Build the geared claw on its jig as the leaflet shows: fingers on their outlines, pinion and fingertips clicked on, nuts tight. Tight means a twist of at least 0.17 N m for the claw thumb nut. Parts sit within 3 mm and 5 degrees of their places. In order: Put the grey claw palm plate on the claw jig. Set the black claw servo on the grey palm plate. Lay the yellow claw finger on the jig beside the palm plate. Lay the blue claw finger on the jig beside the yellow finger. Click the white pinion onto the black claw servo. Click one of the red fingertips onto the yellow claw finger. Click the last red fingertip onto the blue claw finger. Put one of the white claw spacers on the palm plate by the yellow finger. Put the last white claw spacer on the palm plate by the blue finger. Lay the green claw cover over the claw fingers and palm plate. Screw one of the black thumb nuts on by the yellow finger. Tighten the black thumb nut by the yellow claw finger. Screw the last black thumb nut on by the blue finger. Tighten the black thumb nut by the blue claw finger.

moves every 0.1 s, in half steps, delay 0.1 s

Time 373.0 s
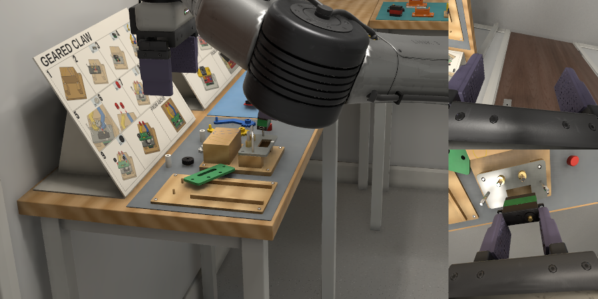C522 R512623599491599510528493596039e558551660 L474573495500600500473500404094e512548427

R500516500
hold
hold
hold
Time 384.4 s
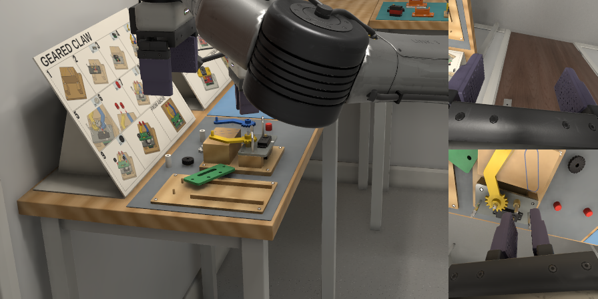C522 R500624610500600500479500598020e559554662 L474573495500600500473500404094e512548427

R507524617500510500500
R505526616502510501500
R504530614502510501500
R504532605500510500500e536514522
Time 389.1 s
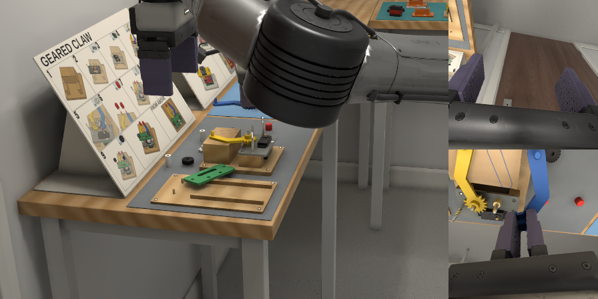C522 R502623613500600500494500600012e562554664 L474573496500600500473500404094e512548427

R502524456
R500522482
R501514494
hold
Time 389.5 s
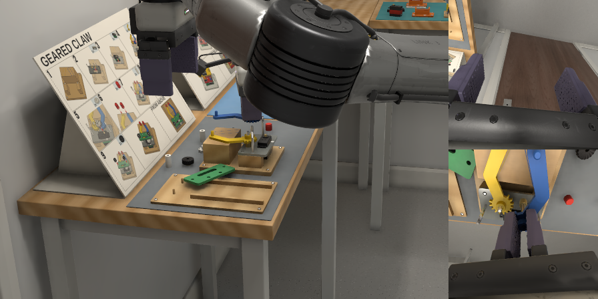C522 R502627605501600500494500600012e557555660 L474573495500600500473500404094e512548427

hold
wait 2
R499502502
R499506502
R499508502499498502500
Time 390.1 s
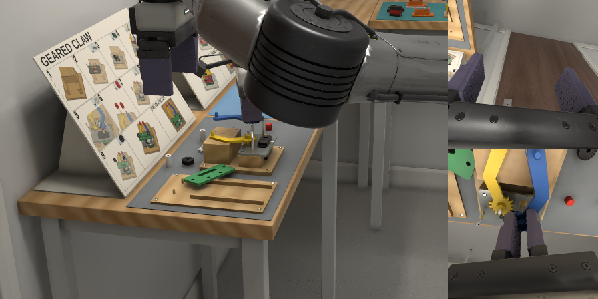C522 R502628605501600500494500600012e557556660 L474573496500600500473500404094e512548427

R500510500
R500510500
R500510500
R500510500
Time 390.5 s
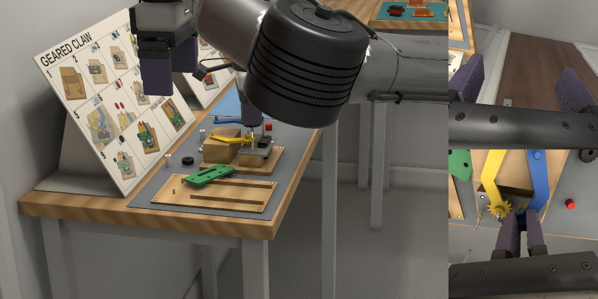C522 R502630605500600500493500600012e557557660 L474573496500600500473500404094e512548427

R500512500
R500512500
R500512500
R500512500
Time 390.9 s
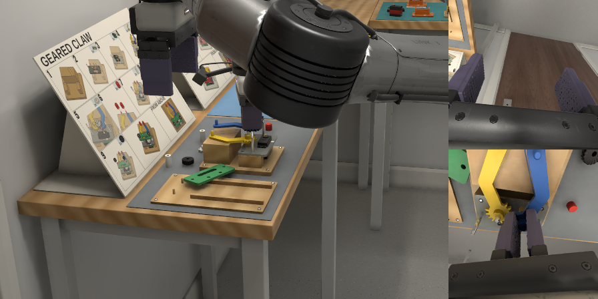C522 R502632605500600500493500600012e556558660 L474573496500600500473500404094e512548427

R500512500e496498496
R500510500e496498496
R500508500502500501510
R500508500500500500508
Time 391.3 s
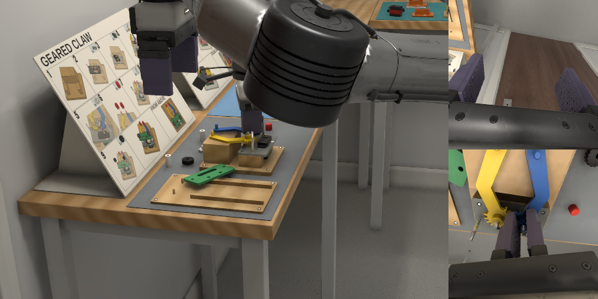C522 R502634605500600500493500600012e556558659 L474573496500600500473500404094e512548427

R500504500500500500500
hold
hold
hold
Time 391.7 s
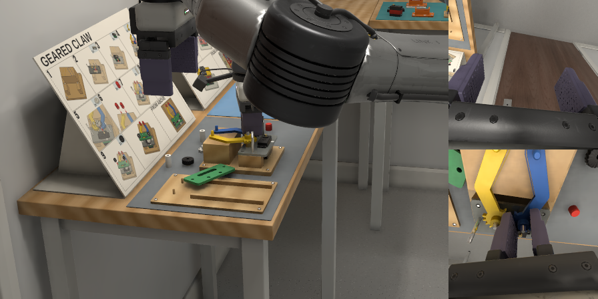C522 R502635605500600500493500600020e555559659 L474573496500600500473500404094e512548427

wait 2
R500486500
R499472502500496500500
R488464505500470500500
R477468511500440500510
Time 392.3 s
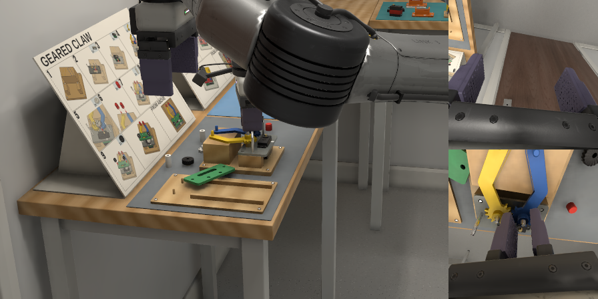C522 R502631605500600500490500600020e556557659 L474573495500600500473500404094e512548427

R467476513500416500500
R463486515500404500500
R462494517501398498500e489506490
R460496518500396500500e487502487
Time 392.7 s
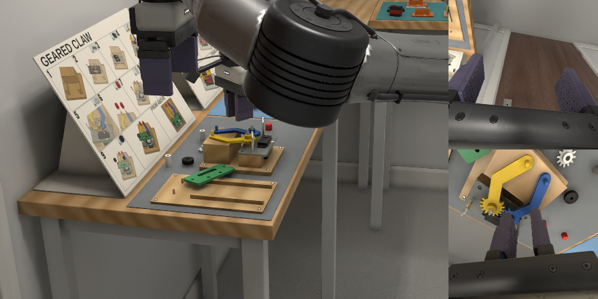C522 R496627607500600500443500582022e555557659 L474573496500600500473500404094e512548427

R460498518500396500500
R461500516502396501500
R462504517500396500500
R462506517500394500500
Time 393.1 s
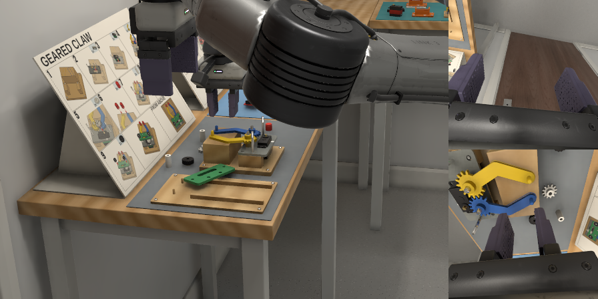C522 R487627611500600500401500514030e553558656 L474573496500600500473500404094e512548427

R462510519500396500500
R461512516500396500500
R461520516500398500500e483516480
R463526515500404500500
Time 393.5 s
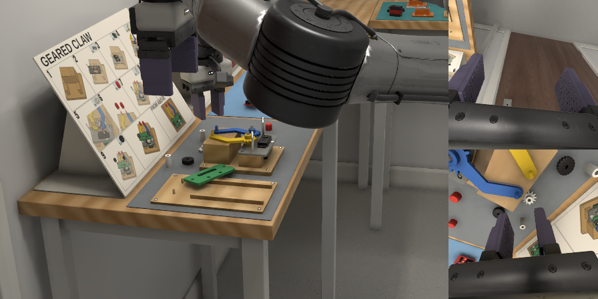C522 R479629615501600500417500444030e549563653 L474573496500600500473500404094e512548427

R473532513501426503500
R485534508500452500500
R494524504500478500500
R497508501500492500500
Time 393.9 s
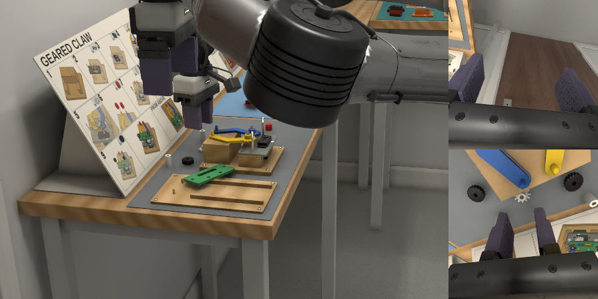C522 R474635617501600500451500413030e546567650 L474573496500600500473500404094e512548427

R498500499
hold
R500502500
R503516499502504501500
R505532498502506501500
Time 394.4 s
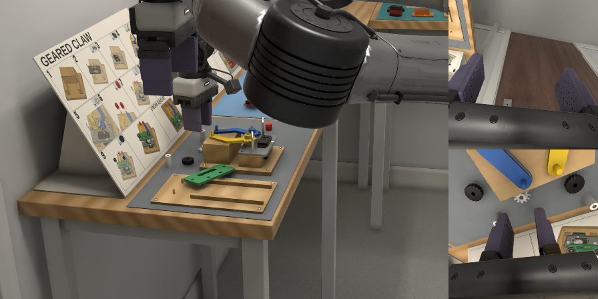C522 R474636617500600500452500412030e546568649 L474573496500600500473500404094e512548427

R505544498
R504544497500502500500
R501538498
R500528500
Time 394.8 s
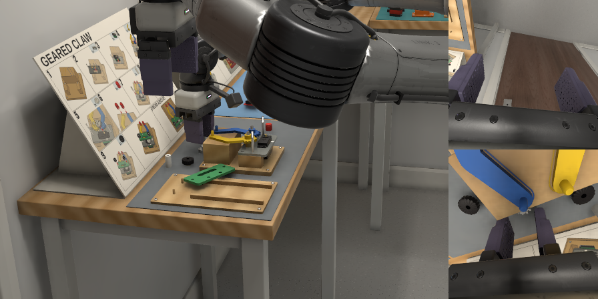C522 R475643617500600500450500414030e546572649 L474573496500600500473500404094e512548427

R499516502
hold
hold
R500498500499500502470
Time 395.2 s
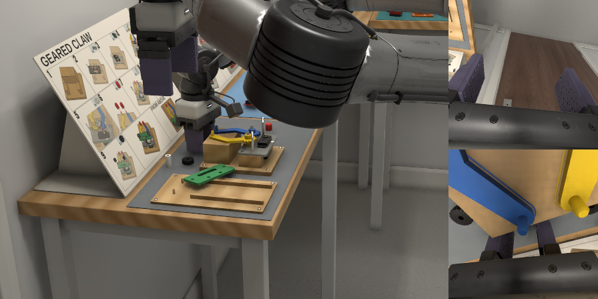C522 R475647617500600501450500414030e545574648 L474573496500600500473500404094e512548427

hold
hold
hold
hold
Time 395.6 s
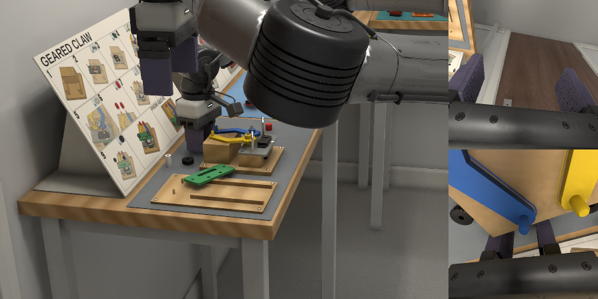C522 R475647617499600500450500414026e546574649 L474573496500600500473500404094e512548427

hold
hold
hold
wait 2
R500484500
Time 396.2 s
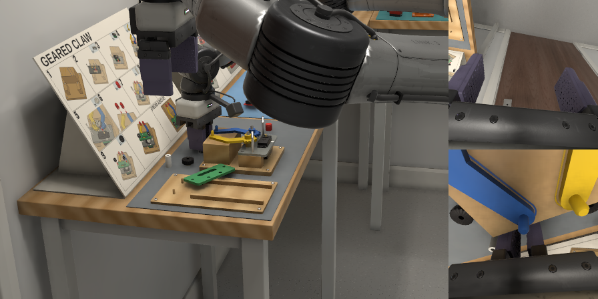C522 R475647617499600500450500414012e546574649 L474573496500600500473500404094e512548427

R501464498500502500500
R503436499500508500500
R508418497501516498500
R519402494500536500500
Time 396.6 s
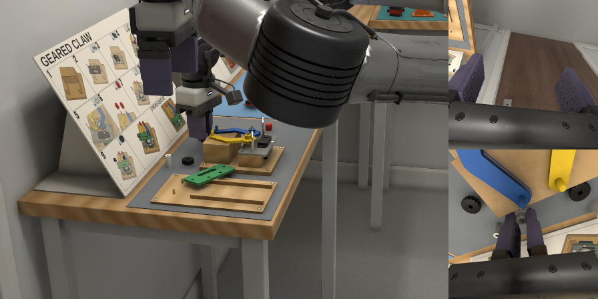C522 R475638617499600500446500416012e546571650 L474573495500600500473500404094e512548427

R529400490498558499500e522436522
R540414486498580499500e523438521
R546436483499592497500
R550458480501598498500
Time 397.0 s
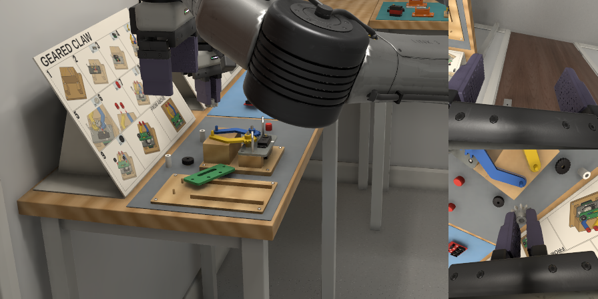C522 R482620614499600500415499447012e551558654 L474573496500600500473500404094e512548427

R552474481500600500500
R550488480500600500500
R549498482498600499500e518482513
R550506480498600499500e518484513
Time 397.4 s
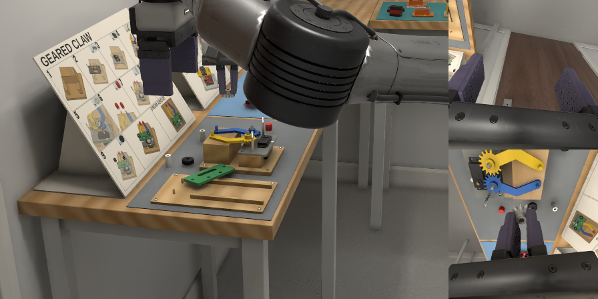C522 R492615610500600501401500514012e556553658 L474573496500600500473500404094e512548427

R549512482500600500500e516488512
R550522480500600500500e514494512
R550530480500600500500
R549542482500598500500
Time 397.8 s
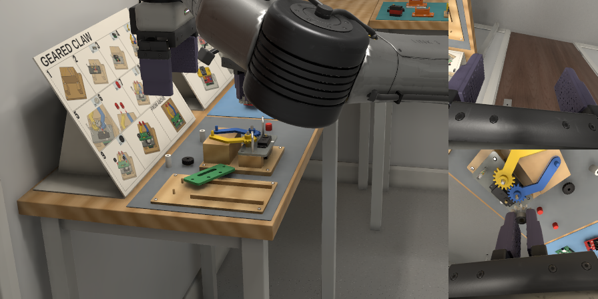C522 R502618606500600501434500575012e559550660 L474573496500600500473500404094e512548427

R544550484500592500500
R533552487498568499500
R522546491498540499500
R509532496500518500500
